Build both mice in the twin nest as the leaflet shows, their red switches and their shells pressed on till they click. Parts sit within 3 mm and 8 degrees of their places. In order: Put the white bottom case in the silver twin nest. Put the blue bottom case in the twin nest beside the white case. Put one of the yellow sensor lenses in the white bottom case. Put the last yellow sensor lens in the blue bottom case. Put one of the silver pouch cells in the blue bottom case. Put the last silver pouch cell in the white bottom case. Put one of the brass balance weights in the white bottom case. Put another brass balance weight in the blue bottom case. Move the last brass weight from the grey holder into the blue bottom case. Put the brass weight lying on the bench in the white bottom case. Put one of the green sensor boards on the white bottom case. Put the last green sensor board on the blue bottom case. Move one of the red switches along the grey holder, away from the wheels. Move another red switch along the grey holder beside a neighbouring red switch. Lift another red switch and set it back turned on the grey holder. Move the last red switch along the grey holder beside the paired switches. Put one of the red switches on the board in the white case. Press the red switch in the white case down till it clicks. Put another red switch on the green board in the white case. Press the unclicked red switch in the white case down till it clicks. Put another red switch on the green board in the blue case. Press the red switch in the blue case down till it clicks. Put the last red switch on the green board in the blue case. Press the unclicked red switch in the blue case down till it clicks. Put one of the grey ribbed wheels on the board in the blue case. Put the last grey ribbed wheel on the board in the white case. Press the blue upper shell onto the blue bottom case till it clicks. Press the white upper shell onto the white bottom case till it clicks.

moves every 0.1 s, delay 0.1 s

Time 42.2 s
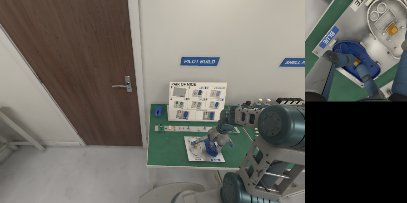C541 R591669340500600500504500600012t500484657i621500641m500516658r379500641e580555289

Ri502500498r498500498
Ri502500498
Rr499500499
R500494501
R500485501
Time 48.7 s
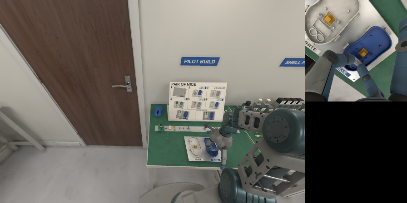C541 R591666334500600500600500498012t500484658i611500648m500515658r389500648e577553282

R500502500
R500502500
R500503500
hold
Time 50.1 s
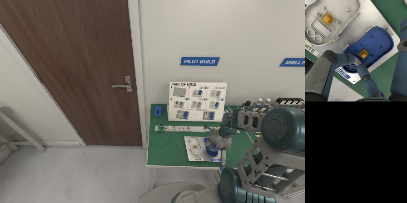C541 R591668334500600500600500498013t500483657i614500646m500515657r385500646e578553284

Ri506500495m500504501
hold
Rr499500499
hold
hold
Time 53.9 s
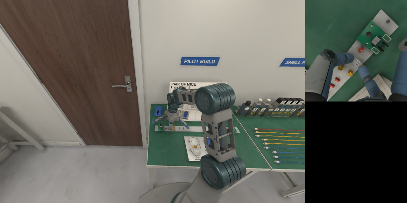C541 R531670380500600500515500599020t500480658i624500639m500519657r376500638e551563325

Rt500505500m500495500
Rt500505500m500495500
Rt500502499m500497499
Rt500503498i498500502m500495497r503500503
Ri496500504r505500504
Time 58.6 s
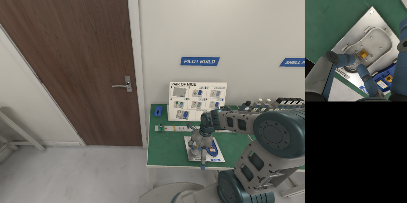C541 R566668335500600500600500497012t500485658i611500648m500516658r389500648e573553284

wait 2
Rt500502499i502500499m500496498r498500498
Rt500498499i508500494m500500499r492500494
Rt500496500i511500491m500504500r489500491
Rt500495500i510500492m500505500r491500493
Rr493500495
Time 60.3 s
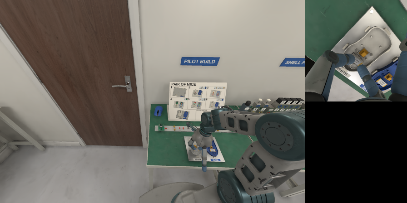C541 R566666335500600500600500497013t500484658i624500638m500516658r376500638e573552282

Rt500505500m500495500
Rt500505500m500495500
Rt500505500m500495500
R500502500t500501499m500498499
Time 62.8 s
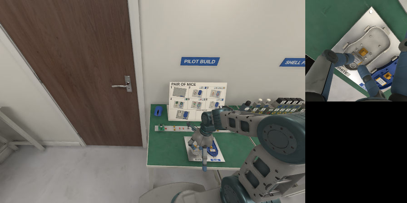C541 R566665335500600500600500497017t500482658i624500638m500518658r376500638e574553281

Rt500505500m500495500
hold
R499500500t500506500m500495500
Rt500506500m500494500
Rt500506500m500495500
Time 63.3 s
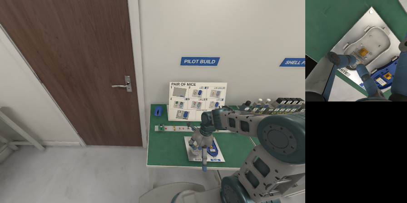C541 R566665335500600500600500497007t500487658i624500638m500513658r376500638e574553281

Rt500506500m500494500
R500501500t500502499m500497499
R500502500t500505498i498500502m500493497r502500502
Ri496500504r504500504
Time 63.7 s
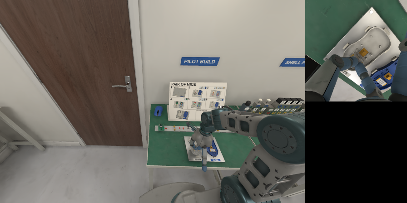C541 R566666335500600500600500497000t500492658i624500638m500509658r376500638e574553282

Ri495500504r505500505
Ri496500504r505500504
Ri497500503
Ri495500503r502500502
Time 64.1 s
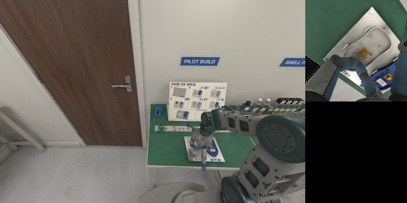C541 R566666335500600500600500497000t500493658i619500643m500508658r382500643e574553282

R500502500t500503498i498500501r504500503
R500504500i498500501m500495497r504500503
R500505500i496500503r502500502
R500504500t500503498r502500501
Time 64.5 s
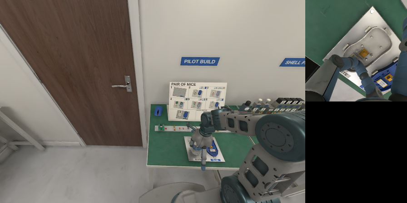C541 R566667335500600500600500497000t500493658i615500645m500508658r385500646e574553283

Rm500494497
R501503499i497500502
Rt500504498r504500502
Rm500494497
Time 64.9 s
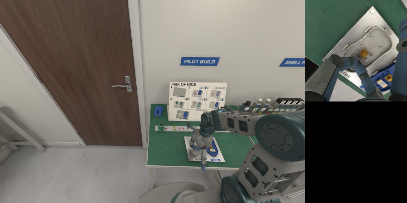C541 R566667335500600500600500497000t500493657i611500648m500508657r387500647e574553283

Rr503500502
Ri499500501
hold
R500502499
R500500500
R500497500t500503499i501500499m500495498r499500499
R500494501t500497500i507500495m500501499r493500495
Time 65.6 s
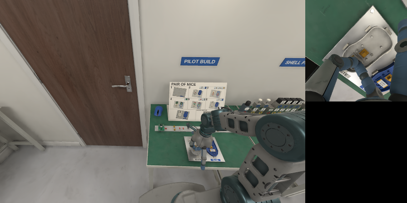C541 R566667335500600500600500497000t500493657i610500650m500508657r391500649e574553283

R500494501t500491500i512500491m500508500r487500491
Rt500489500i513500490m500510500r487500490
hold
hold
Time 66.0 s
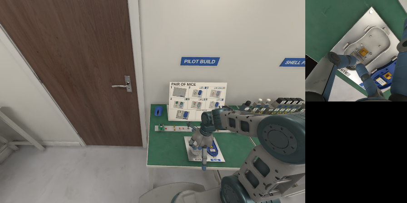C541 R566665335500600500600500497009t500485657i620500642m500514657r380500641e574553281

hold
hold
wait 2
R500502501t500505500m500495500
R499503502
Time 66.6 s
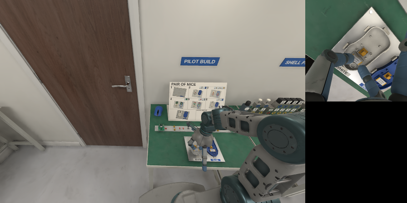C541 R566665335500600500600500497018t500481658i624500639m500518657r376500638e574553281

Rt500505500m500495500
R500501500t500505500m500495500
Rt500505500m500495500
Rt500505500m500495500
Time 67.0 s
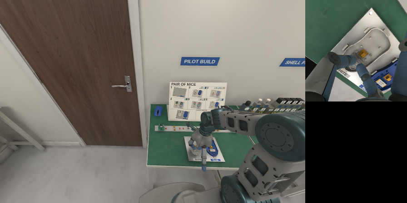C541 R566666336500600500600500497005t500488658i624500639m500512658r376500638e574553283

Rt500505500m500495500
R500502500t500503499m500496498
R500504500t500505498i497500503m500493497r503500503
R500504500i495500504r505500504
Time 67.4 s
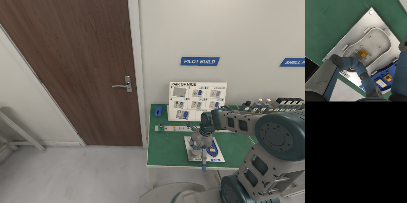C541 R566667336500600500600500497000t500492658i624500639m500508658r376500638e574553283

R500503499i495500505m500493497r505500505
R500503498t500504498i495500504r505500504
Ri494500505r506500505
R501503497i496500503r504500503
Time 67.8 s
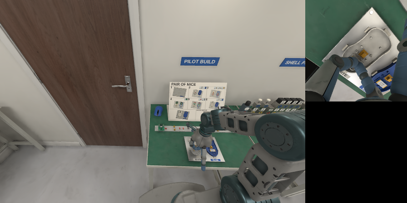C541 R566667336500600501600500497000t500493658i618500644m500508658r382500644e574553283

R501503496i497500502r503500503
Rr500500499
Ri498500502
Ri496500503
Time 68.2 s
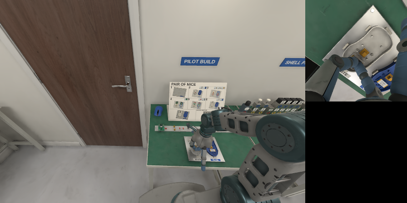C541 R566667335500600501600500497000t500493658i614500647m500508658r385500646e574553282

Ri497500502
Ri501500499
R500500500i501500499
R500498500i499500500m500494497
R500496501t500500499i502500499m500498498r498500498
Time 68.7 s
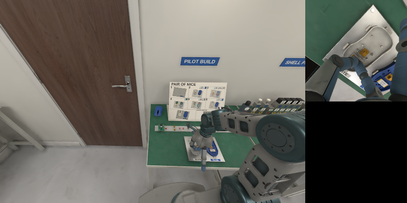C541 R566667335500600500600500497000t500493658i612500648m500508658r385500646e574553282

R500494502t500494500i508500494m500505499r494500495
Rt500490500i512500490m500510500r492500493
Rt500490500i509500493m500510500r495500495
Rt500494500i506500495r496500496
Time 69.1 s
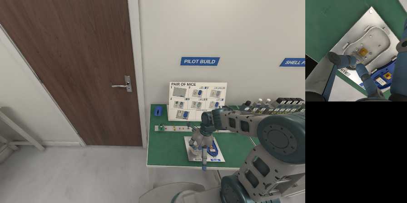C541 R566665335500600500600500497009t500486658i620500642m500514657r379500641e574553281

Rm500503500
hold
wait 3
R499502500500501500500t500498500m500502500
R499505500
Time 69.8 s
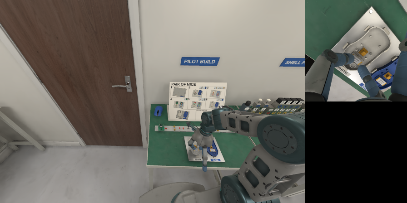C541 R566665335500600500600500497018t500482657i624500638m500518657r376500638e574553281

R500506500
R500505499
R500503500
hold
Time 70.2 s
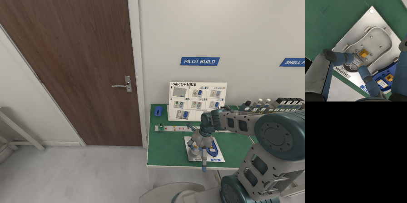C541 R566668335500600500600500496021t500480657i624500638m500520657r376500638e574553283

R500500500
hold
Rt500505500m500495500
hold
Rt500505500m500495500
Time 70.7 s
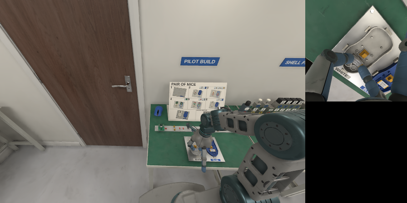C541 R566668335500600500600500496017t500482658i624500638m500518657r376500638e574553283

Rt500505500m500495500
Rt500503500m500499500
Rt500503498i499500501m500495497r502500502
Ri497500503r504500504
Ri495500504r505500505
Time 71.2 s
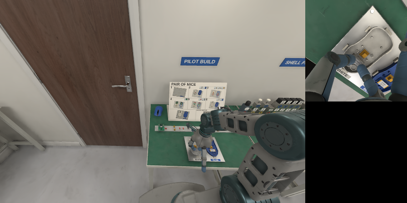C541 R566668335500600500600500496012t500485658i624500638m500516658r376500638e574553283

Ri495500504r507500506
Ri496500503r504500503
Ri494500505
Ri494500505r503500502
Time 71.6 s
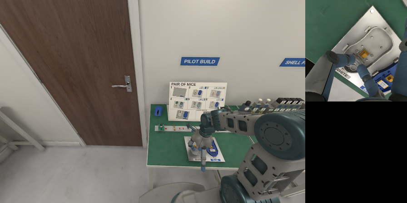C541 R566668335500600500600500496012t500485658i618500643m500516657r383500644e574553283

Rr505500503
R500499499i499500500r505500503
Ri502500498
Ri501500499r501500501
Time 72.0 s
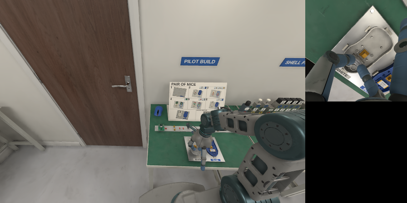C541 R566668335500600500600500496012t500485658i613500647m500516657r387500647e574553283

Ri498500501
R500501500
hold
R500501500
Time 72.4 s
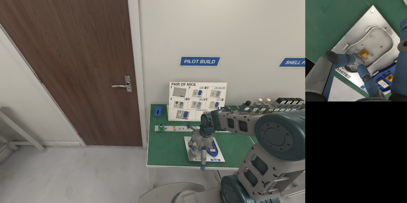C541 R566668335500600500600500496012t500485658i612500648m500516657r388500648e574553283

R500501501
hold
hold
R500501500
hold
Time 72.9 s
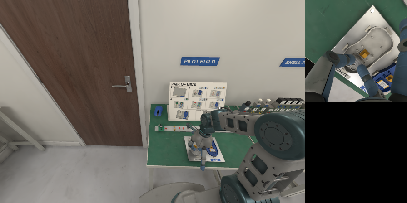C541 R566668335500600500600500496012t500485657i611500648m500516657r388500648e574553283

Rt500502499i502500499m500496498r498500499
Rt500499499i507500495m500499499r493500495
Rt500496500i510500493m500502500r489500491
Ri510500492m500503500r490500492
Rt500496501i507500494m500504501
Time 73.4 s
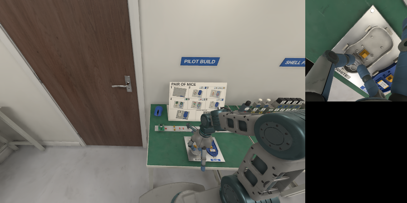C541 R566668335500600500600500496013t500484657i617500644m500516657r382500644e573553283

Rm500504501
Rt500499500m500504501
hold
Rm500501500
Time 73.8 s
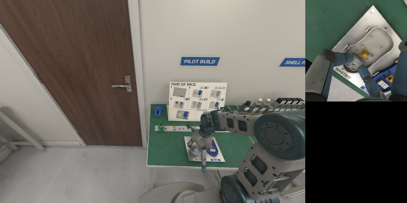C541 R566668335500600500600500496020t500480658i624500639m500519657r376500638e573553283

Rm500499500
Rt500502500m500497500
Rt500505500m500494500
hold
Rt500505500m500494499
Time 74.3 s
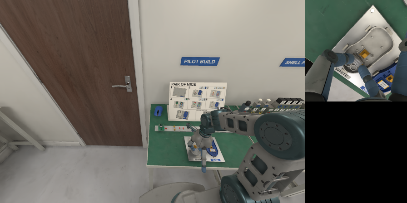C541 R566668335500600500600500496016t500483658i624500638m500518658r376500638e573553283

Rt500505500m500494499
Rt500501499m500498499
Rt500503498i499500501m500494497r502500502
Ri496500503r504500503
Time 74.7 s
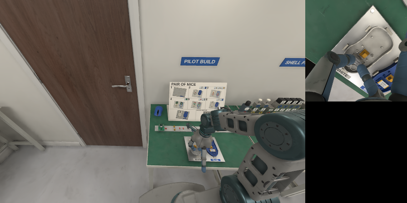C541 R566668335500600500600500496012t500485658i624500638m500516658r376500638e574553283

Ri495500504r505500504
Ri495500504r505500504
Ri493500505r507500505
hold
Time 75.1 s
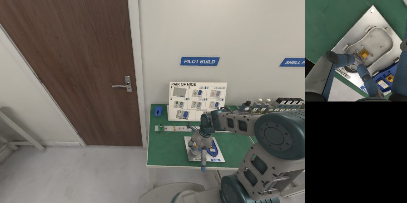C541 R566668335500600500600500496012t500484658i619500643m500516658r381500643e573553283

R500500500500499500500i495500504r505500504
R501499499500497500500
R501499499500497500500
Ri498500501r502500501
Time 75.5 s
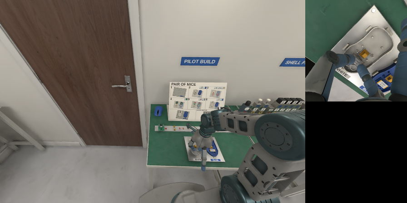C541 R567668335500600500600500499012t500484658i613500647m500516658r387500647e574553283

hold
hold
R500501500
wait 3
Rt500502499i504500498m500497498r496500498
Rt500498499i509500493m500501499r491500493
Rt500496500i511500491m500504500r489500492
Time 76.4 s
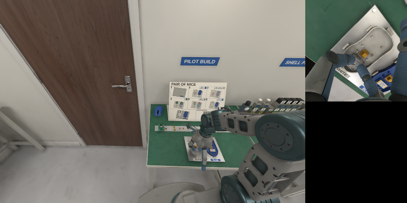C541 R567668335500600500600500499012t500484658i614500647m500516658r386500647e574553283

Rt500496500i509500492m500504500r491500493
Rm500504500
Rm500503500
Rm500501500
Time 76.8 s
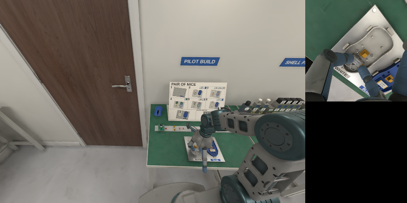C541 R567668335500600500600500499020t500480657i624500638m500520657r377500639e574553283

hold
Rm500499500
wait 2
R500497501
R500495501t500505500m500496500
R500495502
R500497503t500505500m500495500
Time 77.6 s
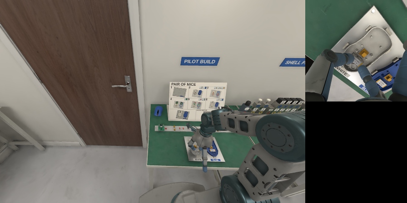C541 R567667335500600500600500499016t500483658i624500638m500518657r376500638e574553282

Rt500505500m500495500
Rt500505500m500495500
Rt500505500m500495500
Rt500505500m500495500
